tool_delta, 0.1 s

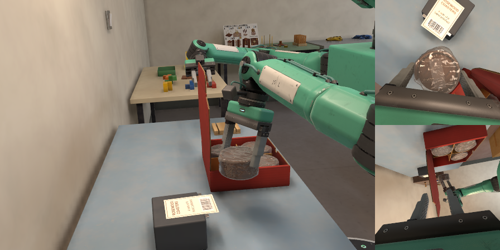R 39 254 1202, 5 42 -91, 100 0 6, 40. L 103 338 745, -26 95 -17, -54 0 84, 95. Base. Camera 492, -2 32 95, 100 6 0

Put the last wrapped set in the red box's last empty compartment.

R500500500500500500500 L456535499503500492492 B500500500
